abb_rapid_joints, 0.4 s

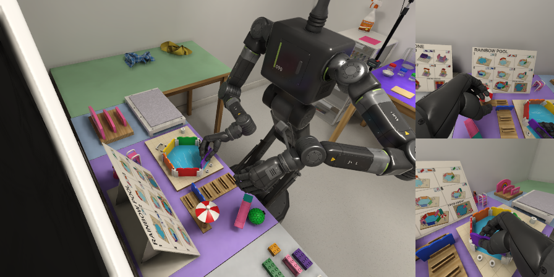R joints 23 6 -63 97 -33 -93 126, 454 9 96, 57 27 -78, 55 -83 11, 2, tips 15 39 125, 21 56 126, 4 55 126, -13 53 122, -27 54 109. L joints 42 69 -48 115 58 -42 76, 488 243 263, 16 -62 -76, -97 -26 0, 18, tips 15 -30 125, 21 -63 125, 4 -63 126, -12 -63 122, -27 -65 109. Torso joints 381. Base. Camera 884 550 884, -45 -56 -70, -82 56 8
T_ROB_R: MoveAbsJ [23.0,5.8,-63.3,96.9,-32.9,-92.5,126.0], vmax, fine, tool0;
T_ROB_R: g_MoveTo 2.1;
T_ROB_R: Set_thumb [14.9,38.5,124.9];
T_ROB_R: Set_index [21.1,56.3,125.7];
T_ROB_R: Set_middle [3.6,54.9,125.9];
T_ROB_R: Set_ring [-12.6,52.6,121.8];
T_ROB_R: Set_little [-27.0,54.5,109.1];
T_ROB_L: MoveAbsJ [42.2,69.4,-48.3,115.4,58.0,-42.5,75.5], vmax, fine, tool0;
T_ROB_L: g_MoveTo 17.6;
T_ROB_L: Set_thumb [14.8,-30.2,125.0];
T_ROB_L: Set_index [21.5,-62.9,125.0];
T_ROB_L: Set_middle [4.4,-62.6,125.6];
T_ROB_L: Set_ring [-12.4,-63.5,121.9];
T_ROB_L: Set_little [-27.2,-65.1,109.3];
Set_torso [380.5];
Set_base [0.0,0.0,0.0];

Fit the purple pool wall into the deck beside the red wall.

T_ROB_R: MoveAbsJ [22.6,5.8,-63.4,96.7,-33.6,-91.9,127.0], vmax, fine, tool0;
T_ROB_R: g_MoveTo 0.0;
T_ROB_R: Set_thumb [13.8,46.8,121.7];
T_ROB_R: Set_index [21.2,51.5,124.1];
T_ROB_R: Set_middle [3.9,53.8,124.6];
T_ROB_R: Set_ring [-12.1,51.3,121.5];
T_ROB_R: Set_little [-26.8,54.7,109.0];
T_ROB_L: g_MoveTo 17.2;
T_ROB_L: Set_thumb [14.6,-30.3,124.9];
T_ROB_L: Set_index [21.4,-62.9,125.0];
T_ROB_L: Set_little [-27.2,-64.8,109.2];
